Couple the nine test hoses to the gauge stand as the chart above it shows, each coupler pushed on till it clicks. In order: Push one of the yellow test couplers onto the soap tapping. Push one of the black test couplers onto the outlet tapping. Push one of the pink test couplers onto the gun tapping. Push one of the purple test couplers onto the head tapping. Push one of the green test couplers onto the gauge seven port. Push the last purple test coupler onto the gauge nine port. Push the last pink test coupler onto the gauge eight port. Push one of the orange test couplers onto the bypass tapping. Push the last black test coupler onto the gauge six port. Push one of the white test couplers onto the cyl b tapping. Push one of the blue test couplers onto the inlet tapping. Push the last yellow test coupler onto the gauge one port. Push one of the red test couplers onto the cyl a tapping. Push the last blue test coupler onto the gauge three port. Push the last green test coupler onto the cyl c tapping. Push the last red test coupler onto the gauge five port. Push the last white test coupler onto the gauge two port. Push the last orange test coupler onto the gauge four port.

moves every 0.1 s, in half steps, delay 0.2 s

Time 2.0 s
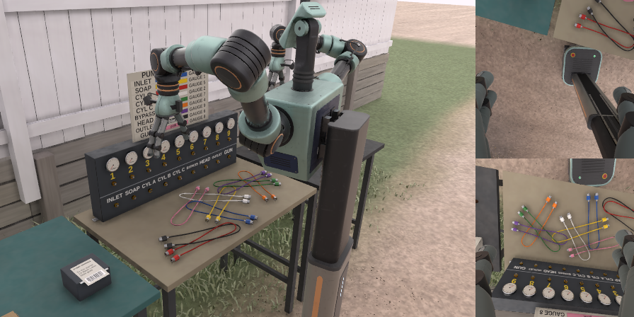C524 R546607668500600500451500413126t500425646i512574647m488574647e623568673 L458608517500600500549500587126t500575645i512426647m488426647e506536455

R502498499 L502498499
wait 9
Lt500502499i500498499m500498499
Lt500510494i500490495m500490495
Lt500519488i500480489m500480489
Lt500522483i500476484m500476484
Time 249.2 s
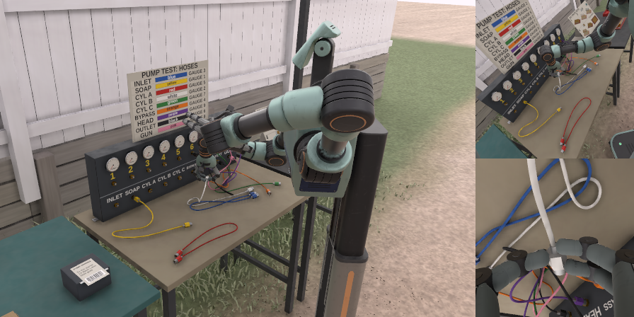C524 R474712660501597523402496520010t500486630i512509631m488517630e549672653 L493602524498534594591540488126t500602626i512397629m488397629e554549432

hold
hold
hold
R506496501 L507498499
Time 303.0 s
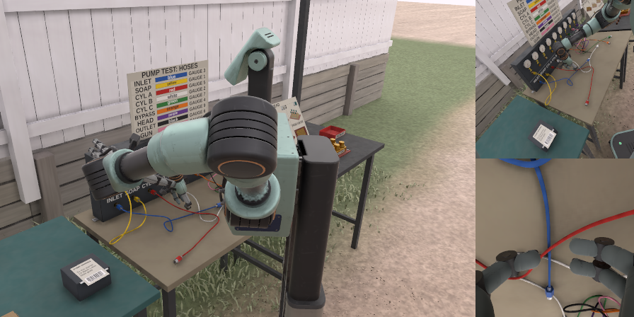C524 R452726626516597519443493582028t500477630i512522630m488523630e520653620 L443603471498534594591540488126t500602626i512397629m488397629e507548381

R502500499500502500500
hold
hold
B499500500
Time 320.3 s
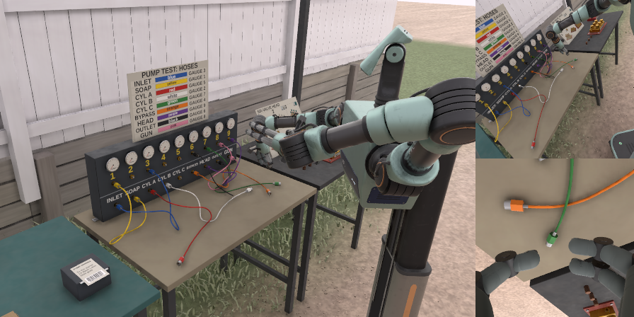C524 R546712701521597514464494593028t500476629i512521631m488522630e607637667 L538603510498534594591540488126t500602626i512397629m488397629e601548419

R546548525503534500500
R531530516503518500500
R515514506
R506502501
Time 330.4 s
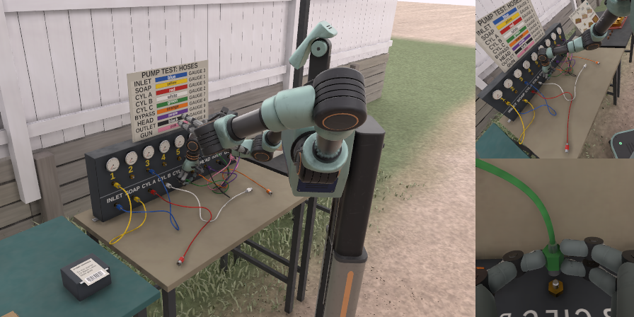C524 R449728683481597515436500423013t500483630i512513630m488513631e537667654 L489603524498534594591540488126t500602626i512397629m488397629e553548433

hold
R501500502
hold
hold
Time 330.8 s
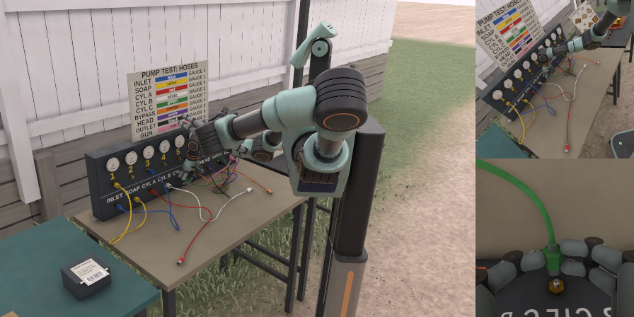C524 R449728683481597515436500423013t500483630i512513630m488513631e537667654 L489603524498534594591540488126t500602626i512397629m488397629e553548433

hold
R494496505504500502500
R485496510505502503500
R482496509
R486496511501500502500
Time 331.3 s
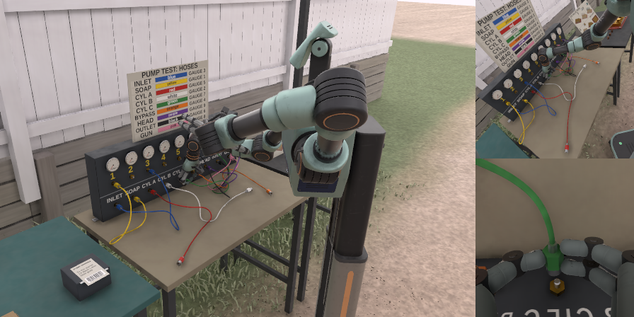C524 R448728684481597517436500423013t500483630i512513630m488513631e537667654 L490603524498534594591540488126t500602626i512397629m488397629e553548433

R490496510
R492498509501500502500
R492498509
R490496510
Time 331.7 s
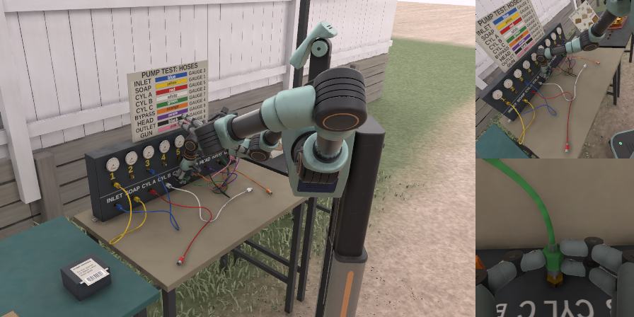C524 R444728686480596518435500424013t500483630i512513630m488513631e533666653 L489603524498534594591539488126t500602626i512397629m488397629e553548433

R489496512i500489495m500492496
R486498514t500513493i500488494m500491495
R484498515t500515491i500487493m500489494
R484496515i500486493
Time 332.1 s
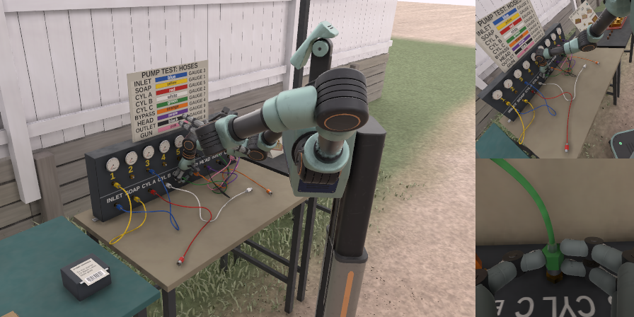C524 R443728687480596518435501424013t500483630i512513630m488513631e530665652 L490603523498534594591540488126t500602626i512397629m488397629e553548433

R487496513
R490496510
R495496507
R500496503
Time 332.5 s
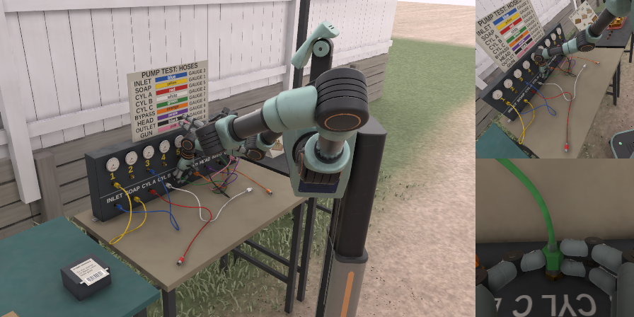C524 R442728688480596518435501424013t500483629i512513630m488513630e528665652 L490603523498534594591540488126t500602626i512397629m488397629e553548433

R506496498
R509496495t500515491i500487494m500488493
R508496494
Rt500512493i500490496m500491495
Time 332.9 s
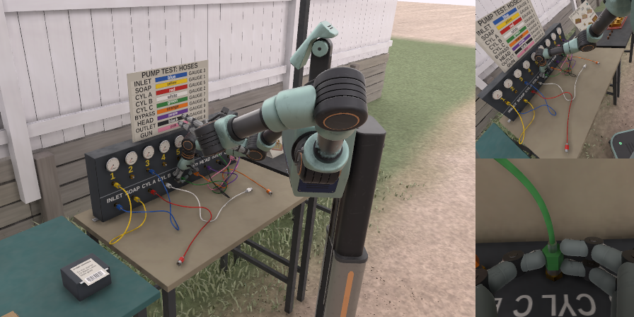C524 R442728688479596519435501424013t500483629i512513630m488513631e530665652 L489603524498534594591539488126t500602626i512397629m488397629e553548434

Ri500490495
Rt500514491i500488494m500489493
R503496498t500515490i500487493m500488492
hold
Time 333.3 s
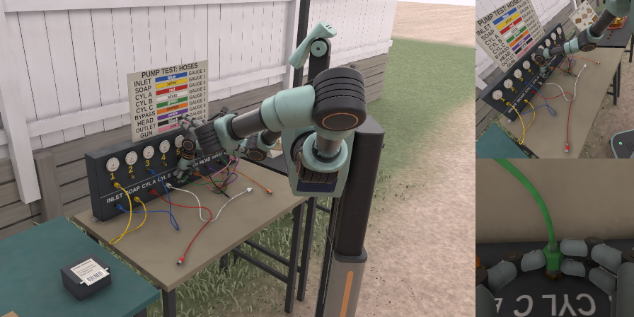C524 R442728688479596518435501424013t500483630i512513630m488513631e531666653 L489603524498534594591540488126t500602626i512397629m488397629e553548433

Rm500488493
hold
R503496498
hold
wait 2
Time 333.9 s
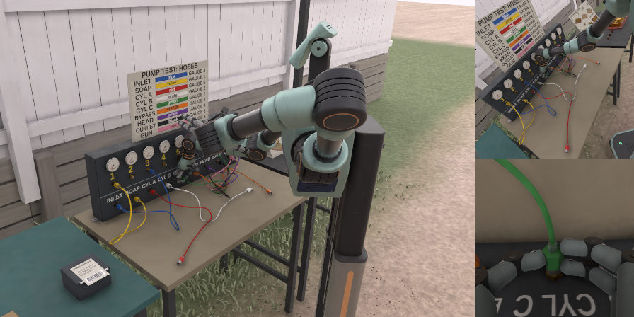C524 R442728688479596518435501424013t500483630i512513630m488513631e530665652 L489603524498534594591540488126t500602626i512397629m488397629e553548433

Rt500514491i500488494
Rt500507496i500494497m500494497
Rt500499500i500499500m500500501
Rt500498500i500501500m500502500
Rt500498500i500503500m500503500
Rt500497499i500504499m500505499
Rt500494500i500507500m500508500
Rt500496500
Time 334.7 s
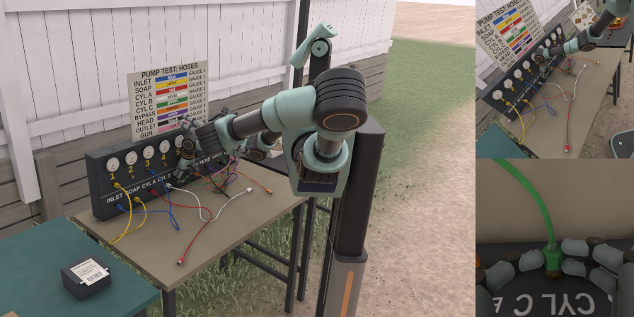C524 R442728687479596518435501424017t500481630i512515631m488514631e530665652 L489603524498534594591540488126t500602626i512397629m488397629e553548433

Rt500498500m500504500
hold
Rt500501500
hold
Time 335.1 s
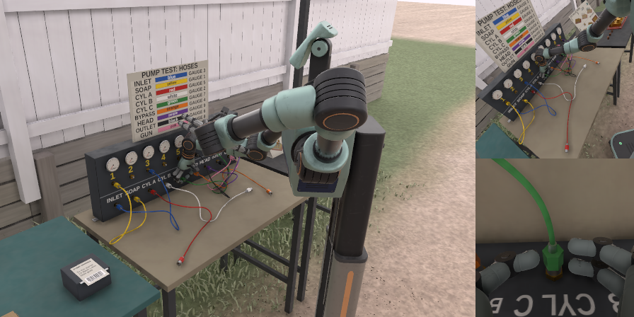C524 R442728688479596518435501424029t500476630i512522631m488522631e530665652 L489603524498534594591539488126t500602626i512397629m488397629e553548433

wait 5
R517484486
R532466472500498500500
R537446450498486501500
R531430427498472501500
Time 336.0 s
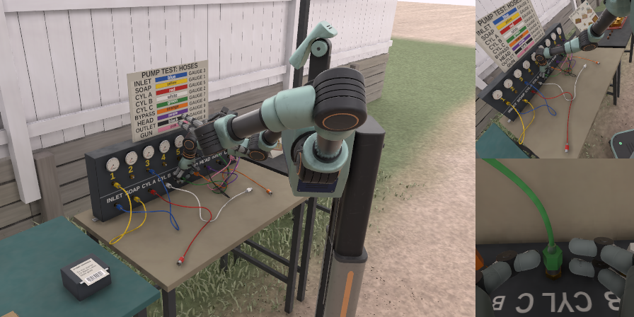C524 R444726686479596518435501424028t500477630i512522631m488522631e532666653 L489603524498534594591539488126t500602626i512397629m488397629e553548433

R521426407497454500500
R510432397496438498500
R505436397496428498500
R504444402496428498500
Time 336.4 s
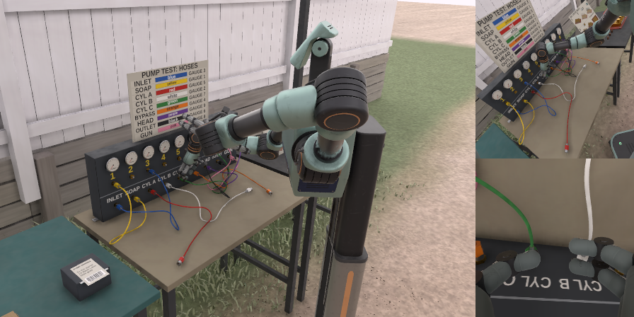C524 R450712669475596512457500410028t500477630i512522631m488522631e542667657 L490603524498534594591540488126t500602626i512397629m488397629e553548433

R505454407496428498500
R505464407496424498500
R503492408496424498500
R503522411496428498500
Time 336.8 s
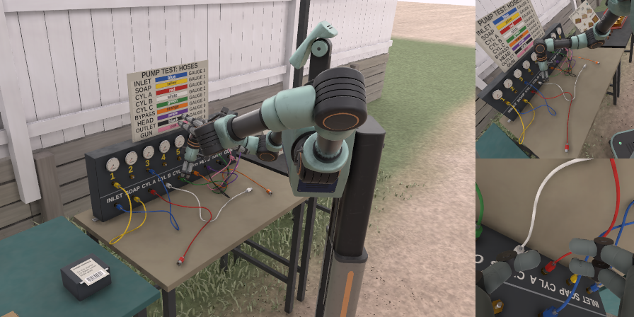C524 R450701648474597496509498400028t500477630i512522631m488522631e542668656 L489603524498534594591539488126t500602626i512397629m488397629e553548433

R503540411498428497500
R503548411499426498500
R504554405499426498500
R506558398499428498500
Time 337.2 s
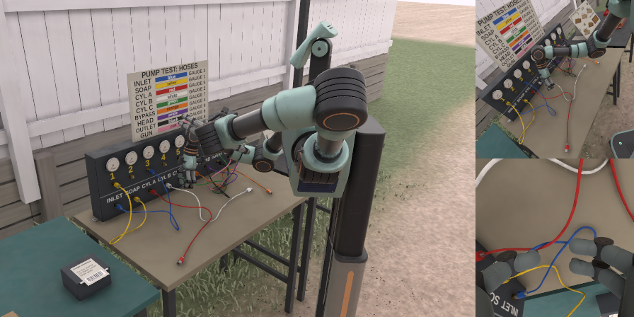C524 R451706629482597482559495419028t500477630i512522631m488522631e537674643 L489603524498534594591540488126t500602626i512397629m488397629e553548433

R506556398500436497500
R505552407500448497500
R504540428500464500500
R504526451500480500500
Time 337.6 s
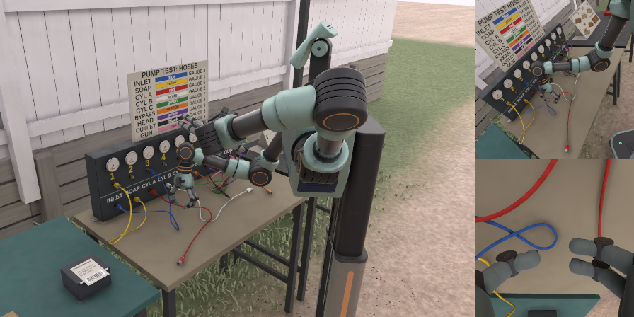C524 R452720605497597475592493461028t500477630i512522631m488522631e531681618 L489603523498534594591540488126t500602626i512397629m488397629e553548433

R503512478500492500500
hold
R501498502
hold
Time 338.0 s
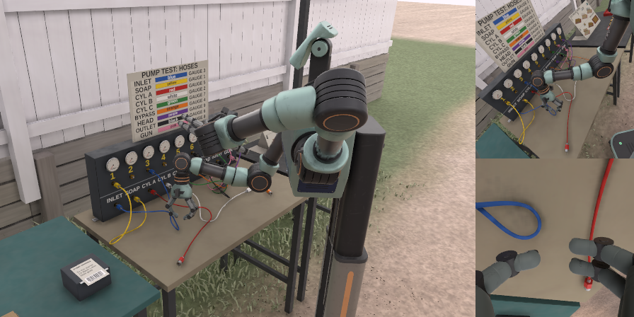C524 R452724598499597475595493470028t500477630i512522631m488522631e531681611 L489603523498534594591540488126t500602626i512397629m488397629e553548433

hold
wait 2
R502500503
hold
hold
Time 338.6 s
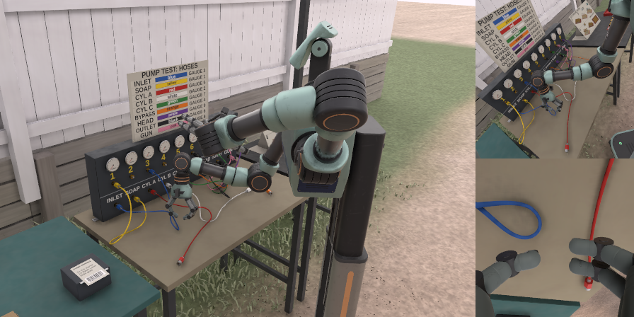C524 R452724598499597475595493469028t500477630i512522631m488522631e531681611 L489603523498534594591540488126t500602626i512397629m488397629e553548433

hold
B499503500
B498514500
R502496499 B495529500
B493542499
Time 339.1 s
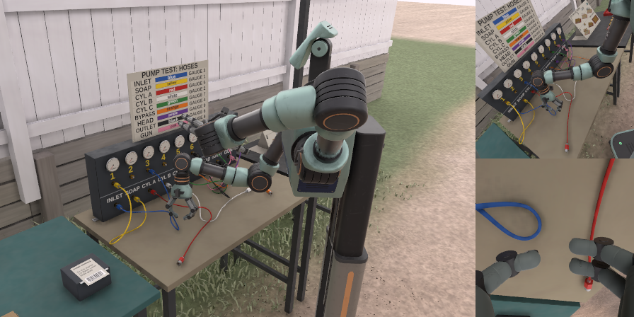C524 R452724598499597474595493469028t500477630i512522631m488522631e531681611 L489603523498534594591539488126t500602626i512397629m488397629e553548433

B491552499
B490558499
B490558500
B491555500
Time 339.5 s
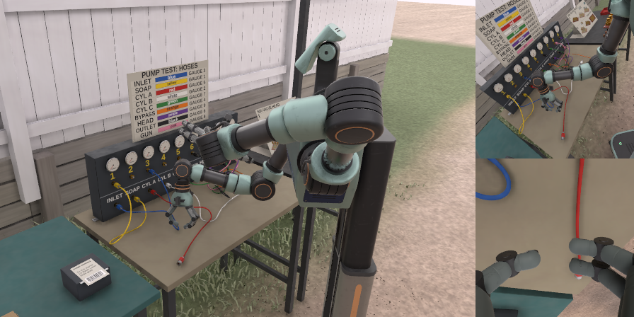C524 R455724579499597474595493469028t500477630i512522631m488522631e534681595 L492603504498534594591540488126t500602626i512397629m488397629e556549416

B493547499
B494535499
B496520500
hold
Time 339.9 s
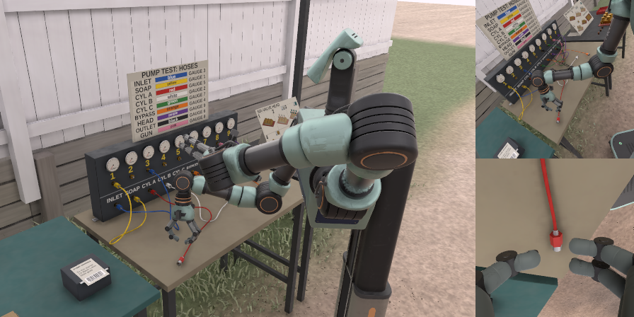C524 R458724556499597475595493469028t500477630i512522631m488522631e537681572 L496603481498534594591540488126t500602626i512397629m488397629e559548394

hold
hold
hold
hold
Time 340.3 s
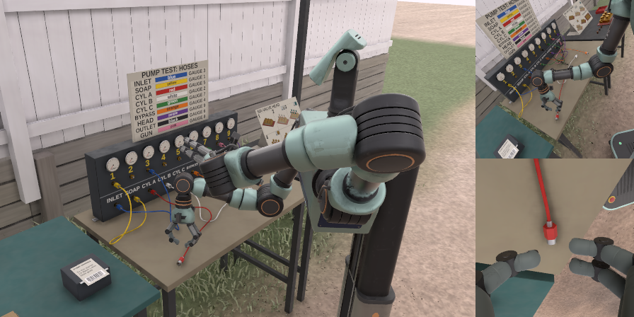C524 R459724554499597475595493469028t500477630i512522631m488522631e538681567 L496603479498534594591539487126t500602626i512397629m488397629e560547389

hold
hold
hold
hold
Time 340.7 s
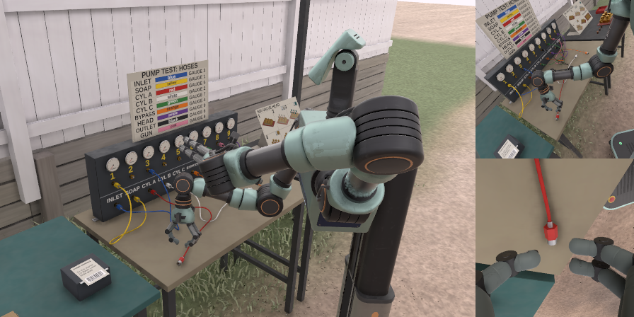C524 R459724554499597475595493469028t500477630i512522631m488522631e538681567 L496603478498534594591540488126t500602626i512397629m488397629e560548388

hold
R500510497
R499522493500498500500
R500538487
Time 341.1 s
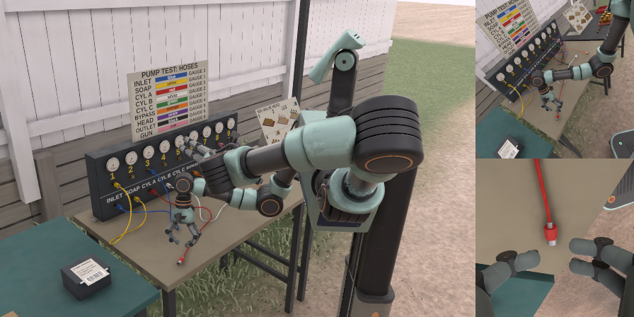C524 R459724554499597475595493469028t500477630i512522631m488522631e538681567 L496603479498534594591540487126t500602626i512397629m488397629e560548388

R497548487500496500500
R498554488
R499550496
R502540499
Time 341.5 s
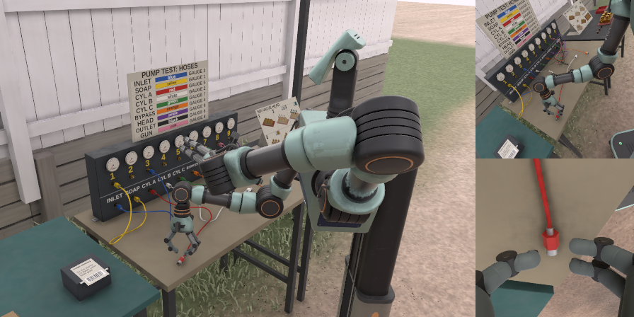C524 R458733551500597475595492471028t500477630i512522631m488522631e538681565 L496603479498534594591540488126t500602626i512397629m488397629e560548388

R503524500
R503510500
hold
Rt500504500i500496500m500496500
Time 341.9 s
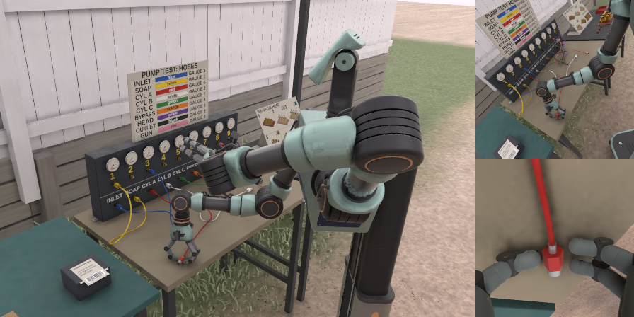C524 R458741551500597474596492471028t500477630i512522630m488522631e538681564 L496603479498534594591540488126t500602626i512397629m488397629e560548388

Rt500505500i500495500m500495500
Rm500495500
Rt500503500i500495500m500495500
Rt500502500i500496501m500495500
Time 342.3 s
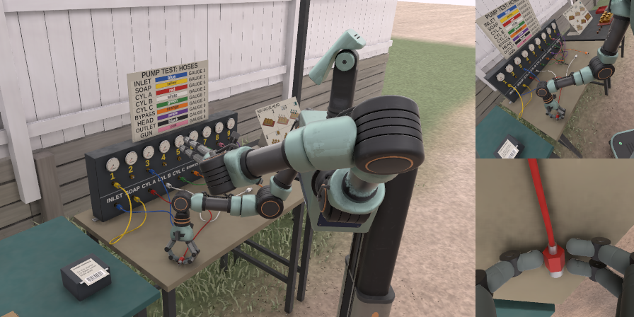C524 R458741551500597475596493471021t500481629i512518630m488518631e538681564 L496603479498534594591540488126t500602626i512397629m488397629e560548388

Rt500498500i500496501m500500499
Rt500504497i500497498m500496497
Rt500510494i500493496m500492495
Rt500515491i500490494m500488494
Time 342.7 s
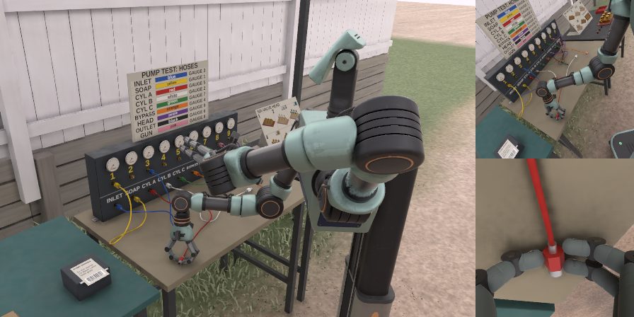C524 R458741551500597475596493471018t500481630i512515631m488516631e538681564 L496603479498534594591540488126t500602626i512397629m488397629e560548388

Rt500513492m500490495
Rt500510495i500491496m500491496
Rt500508497i500492497m500491497
hold
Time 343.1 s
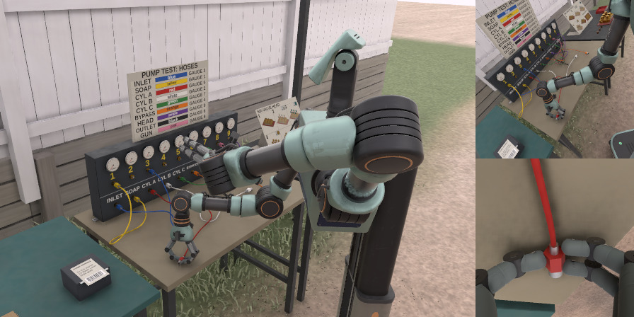C524 R458741551500597475596493471014t500484628i512515629m488514629e538681564 L496603479498534594591539488126t500602626i512397629m488397629e560548388

R501496502
R501480502
R499458506500502500500
R497434522501518502500
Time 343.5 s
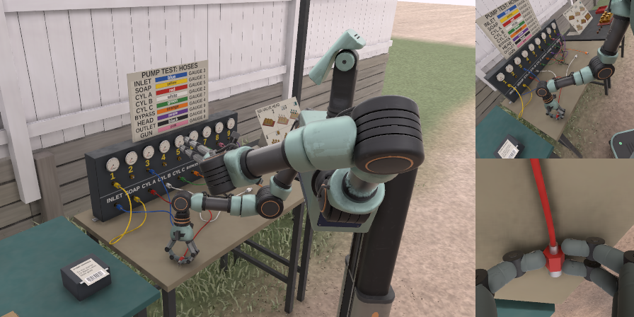C524 R458741551500597475596492471014t500483629i512514630m488514630e538681564 L496603479498534594591540488126t500602626i512397629m488397629e560548388

R494422543500538503500
R493434562500554503500t500510495i500492496
R490452571500564503500t500511494i500491495m500490495
R489464573498568501500m500491495
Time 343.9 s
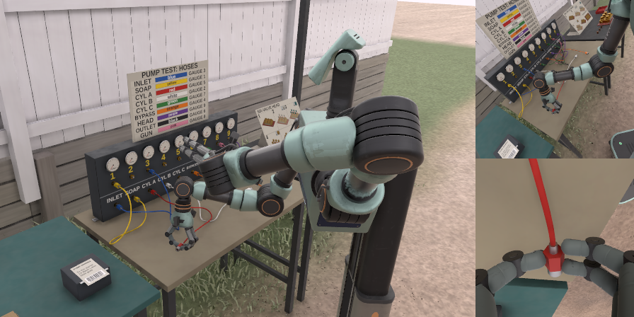C524 R456727557494597476589494454014t500483629i512514630m488514630e539682568 L496603479498534594591540488126t500602626i512397629m488397629e560548388

R488466571500568503500m500490495
R488468571501568502500t500512493i500489495m500489494
R489468570501568502500t500513492i500489494m500488493
R489466573501564502500t500514492i500488494m500487493
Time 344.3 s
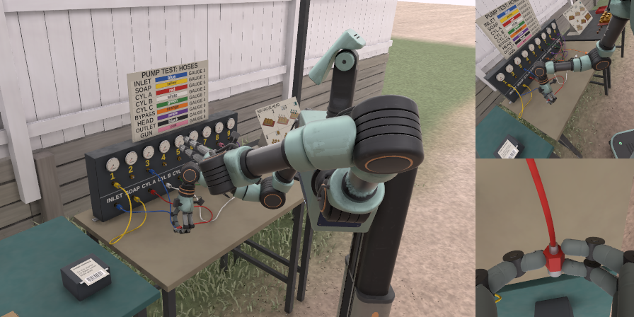C524 R453719572481597482556496417014t500483629i512514630m488514630e542681580 L496603479498534594591540487126t500602626i512397629m488397629e560548388

R489468573501556502500
R490472561501540502500
R494480543501522502500t500513494i500489495m500488494
R497488522501510502500t500510496i500491496m500490495
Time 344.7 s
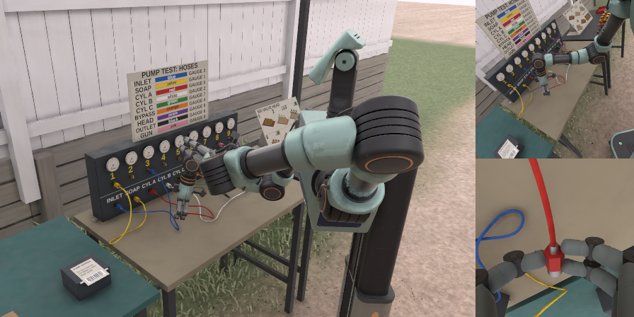C524 R451713588475596493515497401013t500484629i512514630m488514630e542678590 L496603479498534594591540488126t500602626i512397629m488397629e560548388

hold
Rt500510495
hold
hold
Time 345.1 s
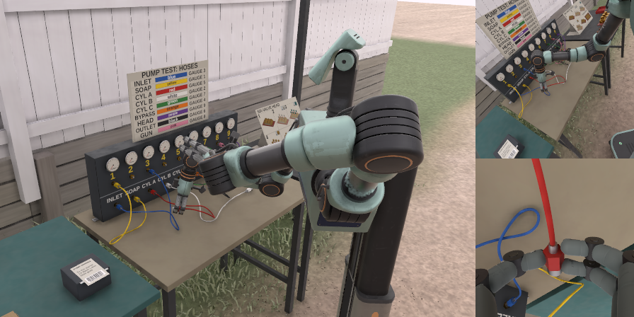C524 R450711592474596495508497400014t500483630i512514630m488514631e542676594 L496603479498534594591540488126t500602626i512397629m488397629e560548388

hold
hold
hold
R503498498
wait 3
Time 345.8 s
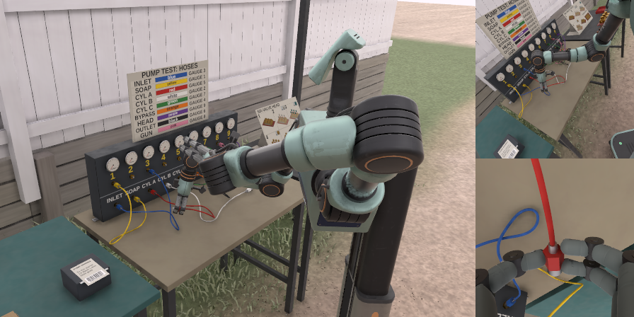C524 R450711592474596495509497400014t500483630i512514630m488514631e542676593 L496603479498534594591540487126t500602626i512397629m488397629e560548388

B499497500
B498488500
R502498503 B495474500
R503500508499500498500 B492461501
R504502515 B490450501
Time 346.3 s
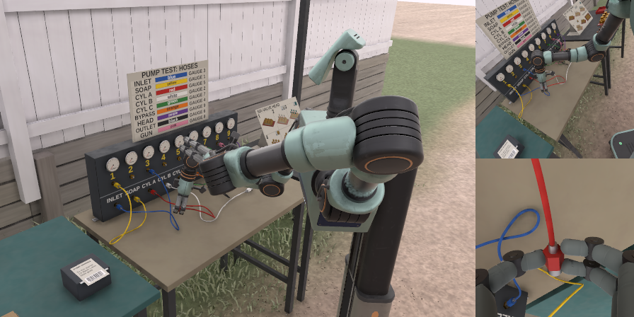C524 R450711593474596495509498400014t500483630i512514630m488514631e542676595 L496604479498534594591539488126t500602626i512397629m488397629e560548390

B489443500
B488440500
B488439500
B488441500
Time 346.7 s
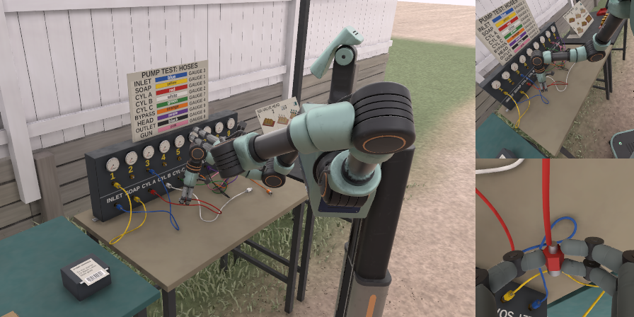C524 R455711618474597495509497400014t500483630i512514630m488514631e548676622 L502603505498534594591540487126t500602626i512397629m488397629e566548417

B490448500
B491455501
B493466501
B496480500
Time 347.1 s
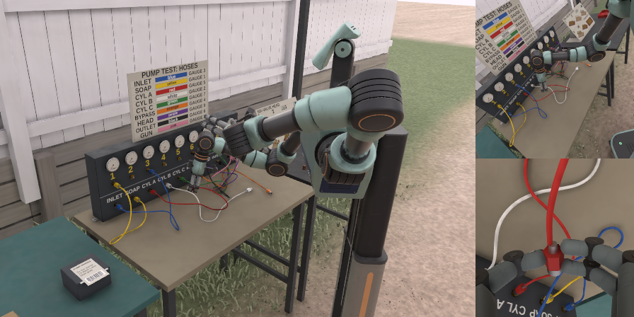C524 R460711639474597495509497400014t500483630i512514630m488513631e551676640 L506603526498534594591540488126t500602626i512397629m488397629e570548435

hold
hold
hold
hold
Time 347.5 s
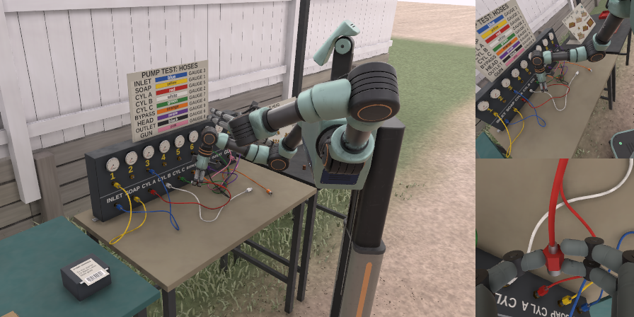C524 R462711649474596494509496400014t500483630i512514630m488513631e553676650 L509603537498535594591540488126t500602626i512397629m488397629e572549444

hold
hold
R504500505
hold
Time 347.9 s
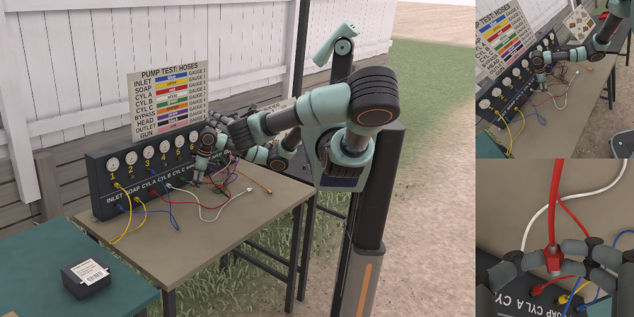C524 R462711647475597495509497400014t500483630i512514630m488513631e553676649 L508603534498534594591540488126t500602626i512397629m488397629e572548444

hold
hold
hold
hold
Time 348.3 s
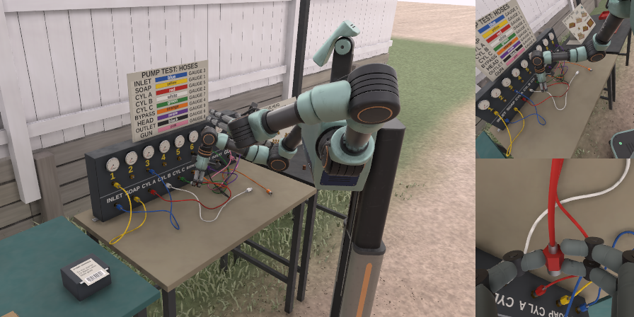C524 R462711648475597495509497400014t500483630i512514630m488513631e554676649 L508603535498534594591540488126t500602626i512397629m488397629e572548445

R500490523500510500500
R495482545500522500500
R490472561501540502500
R486468572503556500500
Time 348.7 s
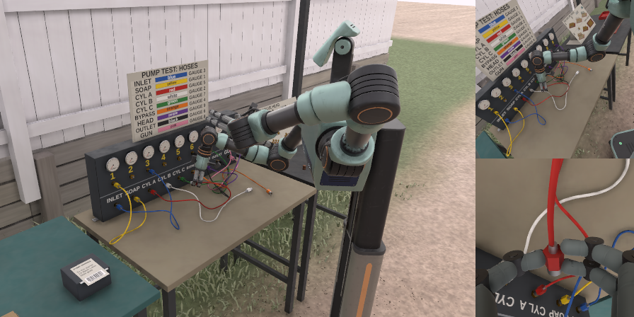C524 R461710651474597496504497400014t500483630i512514630m488513631e553674652 L509603535498534594591540488126t500602626i512397629m488397629e572548444

R485466578503566500500
R482468581503570500500
R471476579504564499500
R458486576504556499500t500512493m500490494
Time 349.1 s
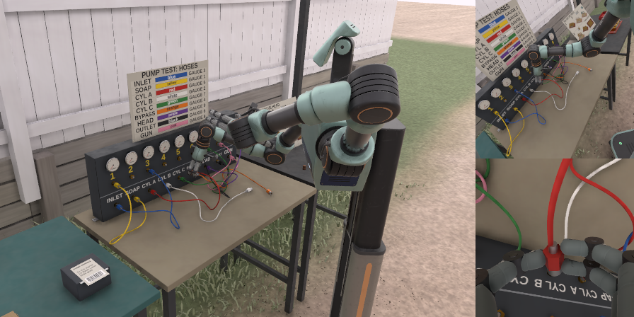C524 R459704664475597507468498405014t500483630i512514630m488513631e550671657 L508603535498534594591540488126t500602626i512397629m488397629e572548444

R460496555503532500500t500513492i500490495m500488493
R467502536501512502500t500514491i500489494
R482502516t500515490m500487492
Rt500513492i500490495m500488493
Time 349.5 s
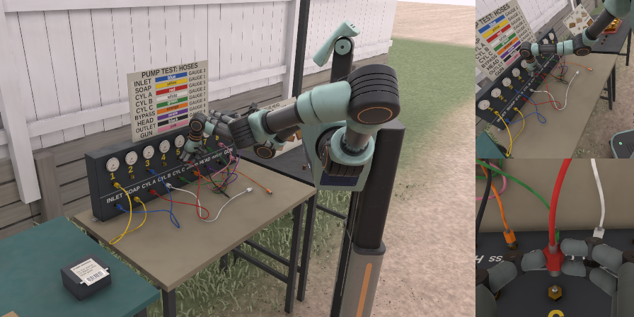C524 R450702681480596517434500424013t500483630i512514630m488513631e537663657 L508603535498534594591539488126t500602626i512397629m488397629e572548444

Rt500512493i500491496m500489494
Rt500510494i500492496m500490494
hold
hold
